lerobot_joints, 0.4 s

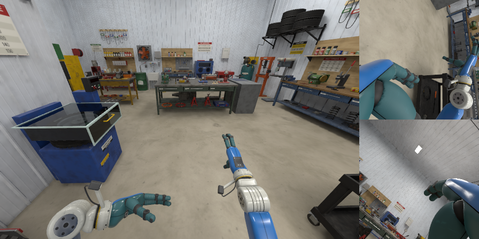R joints -2 3 -1 128 -2 -27 4, 590 -216 1146, 88 0 -47, 47 0 88, 96, tips 15 -27 114, 21 121 115, 4 122 116. L joints -10 10 5 142 79 -87 84, 341 58 1150, -23 -97 12, -72 25 64, 96, tips 15 12 123, 21 -106 124, 4 -106 125. Torso joints 725. Base. Head 0 27. Camera 145 1 1545, 89 0 -46, 0 -100 0
{"right_j1.pos": -1.8, "right_j2.pos": 3.0, "right_j3.pos": -0.7, "right_j4.pos": 127.6, "right_j5.pos": -1.8, "right_j6.pos": -27.0, "right_j7.pos": 4.5, "right_grip.pos": 100, "right_thumb_x.pos": 15.1, "right_thumb_y.pos": -27.2, "right_thumb_z.pos": 114.0, "right_index_x.pos": 21.5, "right_index_y.pos": 120.6, "right_index_z.pos": 114.6, "right_middle_x.pos": 4.1, "right_middle_y.pos": 121.5, "right_middle_z.pos": 115.9, "left_j1.pos": -9.8, "left_j2.pos": 10.4, "left_j3.pos": 4.6, "left_j4.pos": 141.9, "left_j5.pos": 79.4, "left_j6.pos": -87.3, "left_j7.pos": 83.5, "left_grip.pos": 100, "left_thumb_x.pos": 15.1, "left_thumb_y.pos": 12.0, "left_thumb_z.pos": 123.1, "left_index_x.pos": 21.2, "left_index_y.pos": -105.6, "left_index_z.pos": 124.2, "left_middle_x.pos": 4.1, "left_middle_y.pos": -106.2, "left_middle_z.pos": 125.3, "t1.pos": 724.8, "forward.pos": 0.0, "left.pos": 0.0, "turn_left.pos": 0.0, "pan.pos": 0.0, "tilt.pos": 27.0}

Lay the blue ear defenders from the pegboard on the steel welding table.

{"right_j1.pos": -1.7, "right_j2.pos": 2.9, "right_j3.pos": -0.8, "right_j4.pos": 127.5, "right_j5.pos": -1.9, "right_j6.pos": -27.0, "right_j7.pos": 4.4, "right_grip.pos": 100, "right_thumb_x.pos": 15.2, "right_thumb_y.pos": -27.6, "right_thumb_z.pos": 113.6, "right_index_x.pos": 21.7, "right_index_y.pos": 120.3, "right_index_z.pos": 114.5, "right_middle_x.pos": 4.1, "right_middle_y.pos": 122.3, "right_middle_z.pos": 115.1, "left_j1.pos": -9.8, "left_j2.pos": 10.4, "left_j3.pos": 4.7, "left_j4.pos": 141.8, "left_j5.pos": 79.5, "left_j6.pos": -87.3, "left_j7.pos": 83.5, "left_grip.pos": 100, "left_thumb_x.pos": 15.1, "left_thumb_y.pos": 12.0, "left_thumb_z.pos": 123.1, "left_index_x.pos": 21.2, "left_index_y.pos": -105.6, "left_index_z.pos": 124.2, "left_middle_x.pos": 4.1, "left_middle_y.pos": -106.2, "left_middle_z.pos": 125.3, "t1.pos": 724.8, "forward.pos": 117.0, "left.pos": -2.5, "turn_left.pos": 0.2, "pan.pos": 0.0, "tilt.pos": 27.0}
